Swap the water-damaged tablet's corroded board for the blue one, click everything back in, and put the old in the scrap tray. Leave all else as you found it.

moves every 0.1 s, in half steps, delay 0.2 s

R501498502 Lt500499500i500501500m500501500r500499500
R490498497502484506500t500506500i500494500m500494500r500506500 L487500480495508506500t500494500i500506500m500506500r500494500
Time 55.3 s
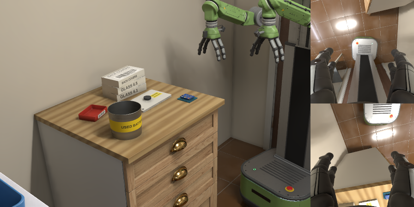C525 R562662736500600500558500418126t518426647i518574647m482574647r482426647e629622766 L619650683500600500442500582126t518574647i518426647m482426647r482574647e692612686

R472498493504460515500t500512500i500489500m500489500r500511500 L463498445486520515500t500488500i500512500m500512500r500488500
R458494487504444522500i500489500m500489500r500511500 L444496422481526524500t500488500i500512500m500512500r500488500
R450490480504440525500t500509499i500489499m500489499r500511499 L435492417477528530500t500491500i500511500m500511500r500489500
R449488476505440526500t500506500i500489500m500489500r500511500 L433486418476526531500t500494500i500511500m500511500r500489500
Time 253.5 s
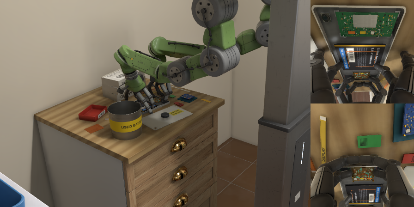C525 R493689664499600500564500423000t519489627i518500626m482532629r482469630e567627644 L471686646519596518437498578126t519590638i518410639m482445645r482537644e515627583

Rt500492503i500508503m500497500r500503499
Rt500499500i500501500m500489497r500511496
Rt500513492i500484487m500473487r500527486
Rt500523483i500472472m500461475r500539473
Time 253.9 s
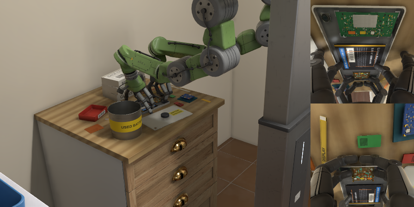C525 R493689664499600500564500423007t519482629i518505628m482532629r482469630e567627644 L471686646519596518437498578126t519590638i518410639m482445645r482537644e515627583

Rt500521485i500474474m500459472r500541470
Rt500514492i500479481m500462477r500538476
Rt500510495i500483485m500466482r500534481
Rt500506496i500487489m500471487r500529486
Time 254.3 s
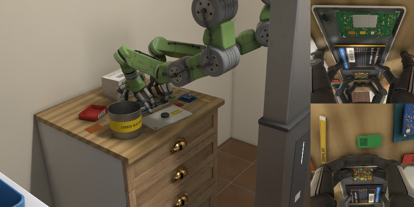C525 R493689664499600500564500423000t518490625i518501625m482532629r482469630e567627644 L471686646519596518437498578126t519590638i518410639m482444645r482537644e515627583

Rt500502498i500492493m500476491r500524490
Rt500498501i500498497m500482495r500517494
Rt500495503i500503501m500489498r500511497
Rt500491504i500509504m500496500r500504499
Ri500509505r500503500
Rt500506497i500493495m500480493r500519492
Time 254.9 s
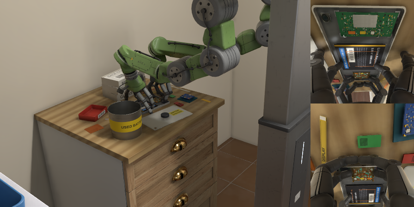C525 R493689664499600500564500423006t518482629i518504627m482532629r482469630e567627644 L471686646519596518437498578126t519590638i518410639m482445645r482537644e515627583

Rt500519488i500477480m500466482r500534481
Rt500525482i500470469m500459472r500541471
Rt500518488i500477478
Rt500513493i500480482m500462477r500538476
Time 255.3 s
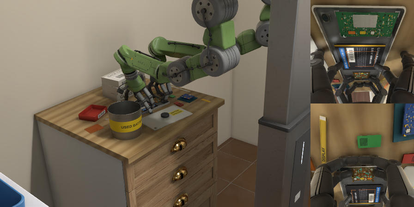C525 R493689664499600500564500423000t518489624i518501624m482532629r482469630e567627644 L471686646519596518437498578126t519590638i518410639m482444645r482537644e515627583

Rt500509495i500483486m500466482r500534481
Rt499505496i500487489m500471487r500529486
Rt499500498i500492493m500476491r500524490
Rt500497501i500498497m500482495r500518494
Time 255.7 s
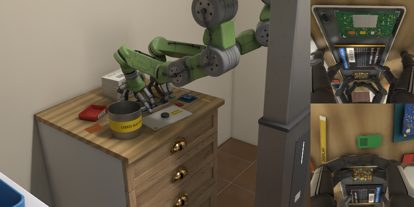C525 R493689664499600500564500423000t518489625i518500625m482532629r482469630e567627644 L471686646519596518437498578126t519590638i518410639m482445645r482537644e515627583

Rt500494503i500504501m500489498r500511497
Rt500491505i500510505m500496501r500504500
Rt500495503i500507504m500493499r500507498
R500506500t500509495i500489492m500476490r500524489
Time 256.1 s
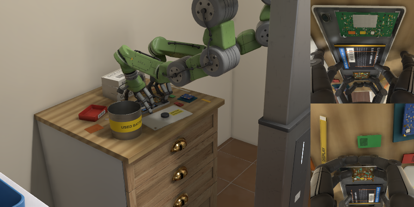C525 R493689664499600500564500423008t518481629i518505627m482532629r482470630e567627644 L471686646519596518437498578126t519590638i518410639m482445645r482537644e515627583

R500502500t500522485i500474475m500463477r500537476
R500498500t500523483i500472471m500459471r500541470
R500494500t500516490i500478480m500460473r500540472
R500490500t500511494i500481484m500463478r500537477
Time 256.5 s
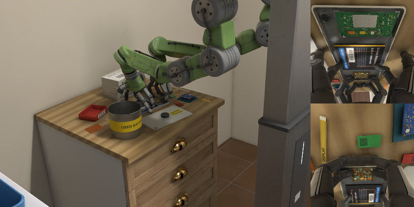C525 R493689664500600500564500423000t519489624i518501624m482531630r482469630e567627644 L471686646520596518437498578126t519590638i518410639m482444645r482537643e515627583

R500486500t500508496i500485488m500468482r500533481
Rt500504498i500490492m500473487r500528486
Rt500501500i500495496m500479491r500523490
Rt500497502i500500499m500485494r500517493
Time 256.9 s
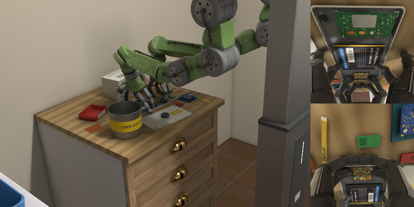C525 R493687664500600500564500423000t519488625i518500625m482530631r482469631e567626643 L471686646520596518437498578126t519590638i518410639m482444645r482537643e515627583

Rt500493504i500506503m500492497r500510497
Rt500491504i500511505m500498499r500504498
Rt500496502i500506503m500494497r500508497
R498500501t500510494i500487490m500476488r500525487
